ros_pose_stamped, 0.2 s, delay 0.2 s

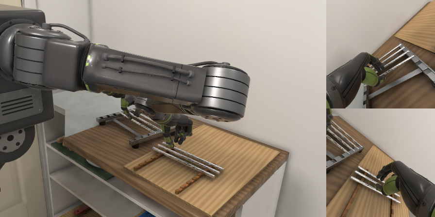R 451 -219 73, 16 0 -99, 99 -4 16, 14, tips 15 32 124, 24 61 125, 7 61 125, -10 40 66, -21 39 60. L 524 40 66, 20 -3 -98, -96 17 -20, 13, tips 15 -33 124, 23 -61 125, 6 -61 125, -10 -40 66, -21 -39 60. Base. Camera -238 -731 524, 72 59 -37, 65 -76 4
right_pose: {position: {x: 0.4515, y: -0.2188, z: 0.0729}, orientation: {x: 0.719, y: 0.691, z: 0.058, w: 0.056}}
right_gripper: {position: 0.0139}
right_thumb: {thumb_x: 0.0152, thumb_y: 0.0325, thumb_z: 0.1240}
right_index: {index_x: 0.0235, index_y: 0.0613, index_z: 0.1247}
right_middle: {middle_x: 0.0065, middle_y: 0.0615, middle_z: 0.1248}
right_ring: {ring_x: -0.0100, ring_y: 0.0404, ring_z: 0.0659}
right_little: {little_x: -0.0215, little_y: 0.0393, little_z: 0.0598}
left_pose: {position: {x: 0.5237, y: 0.0398, z: 0.0665}, orientation: {x: -0.640, y: 0.762, z: -0.078, w: 0.066}}
left_gripper: {position: 0.0125}
left_thumb: {thumb_x: 0.0154, thumb_y: -0.0334, thumb_z: 0.1240}
left_index: {index_x: 0.0234, index_y: -0.0609, index_z: 0.1254}
left_middle: {middle_x: 0.0059, middle_y: -0.0610, middle_z: 0.1248}
left_ring: {ring_x: -0.0099, ring_y: -0.0402, ring_z: 0.0660}
left_little: {little_x: -0.0212, little_y: -0.0391, little_z: 0.0595}
base: {forward: 0.0000, left: 0.0000, turn_left: 0.000}

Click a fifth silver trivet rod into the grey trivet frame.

right_pose: {position: {x: 0.4383, y: -0.2545, z: 0.0498}, orientation: {x: 0.711, y: 0.698, z: 0.061, w: 0.061}}
right_gripper: {position: 0.0140}
right_thumb: {thumb_x: 0.0144, thumb_y: 0.0331, thumb_z: 0.1241}
right_index: {index_x: 0.0235, index_y: 0.0605, index_z: 0.1247}
right_middle: {middle_x: 0.0065, middle_y: 0.0607, middle_z: 0.1248}
right_ring: {ring_x: -0.0100, ring_y: 0.0404, ring_z: 0.0660}
right_little: {little_x: -0.0213, little_y: 0.0393, little_z: 0.0599}
left_pose: {position: {x: 0.5228, y: 0.0375, z: 0.0316}, orientation: {x: -0.639, y: 0.762, z: -0.081, w: 0.067}}
left_gripper: {position: 0.0127}
left_thumb: {thumb_x: 0.0154, thumb_y: -0.0333, thumb_z: 0.1240}
left_index: {index_x: 0.0234, index_y: -0.0610, index_z: 0.1255}
left_middle: {middle_x: 0.0059, middle_y: -0.0611, middle_z: 0.1248}
left_ring: {ring_x: -0.0098, ring_y: -0.0400, ring_z: 0.0651}
left_little: {little_x: -0.0212, little_y: -0.0393, little_z: 0.0598}
